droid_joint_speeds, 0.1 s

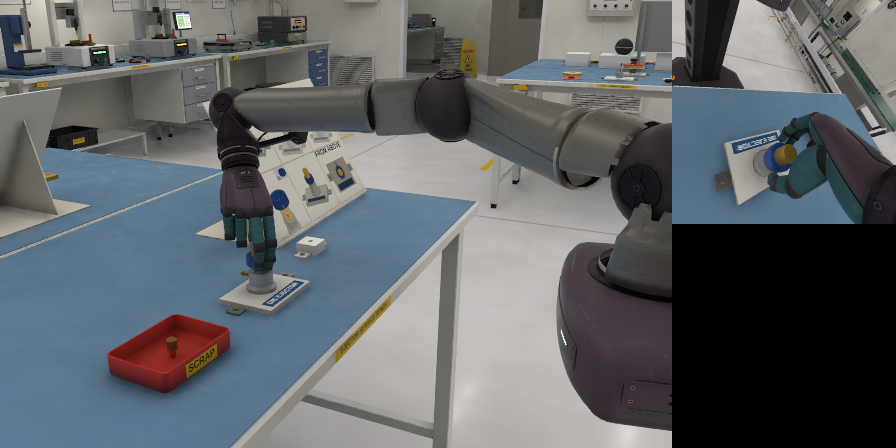R joints 45 85 79 42 -47 107 -122, 587 -184 67, 1 0 -100, -51 86 0, 49, tips 15 15 124, 24 78 125, 6 78 126, -10 40 66, -22 39 59. Torso joints 653. Base. Camera 232 711 444, 24 -92 -32, -97 -25 -1

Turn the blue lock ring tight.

[0.00, 0.00, 0.01, 0.00, -0.01, 0.00, 0.00, 0.49, 0.000, 0.000, 0.000, 0.000, 0.000, 0.000, 0.000, 0.000, 0.000, 0.000, 0.000, 0.000, 0.000, 0.000, 0.000, 0.000, 0.000, 0.000, 0.00]
